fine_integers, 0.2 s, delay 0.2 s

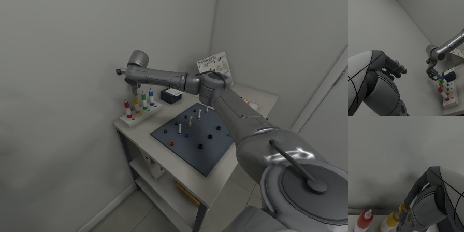R 854 -235 170, 4 9 -99, 98 -21 2, 6, tips 17 35 122, 18 67 124, 7 47 74, -11 44 65. L 561 226 369, 42 -51 -75, -44 61 -66, 104, tips 9 10 133, 25 -112 135, 6 -113 135, -11 -113 131. Base. Head -32 37. Camera 130 -46 550, 67 -42 -61, -53 -85 0
85421,-23482,17012,-24034,-19513,-1423,590,1711,3496,12208,1843,6728,12364,685,4685,7350,-1062,4415,6532,56111,22567,36926,-8536,25874,-9562,10370,875,1003,13305,2489,-11241,13486,646,-11264,13530,-1137,-11324,13130,0,0,0,-5602,6470

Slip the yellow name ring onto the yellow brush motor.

85445,-23538,16078,-23934,-19438,-1105,243,1804,3766,12134,1911,6472,12210,682,4687,7342,-1063,4417,6524,56117,22586,36916,-8535,25874,-9554,10370,877,992,13309,2490,-11246,13485,646,-11257,13531,-1139,-11328,13127,-1,2,3,-5591,6469
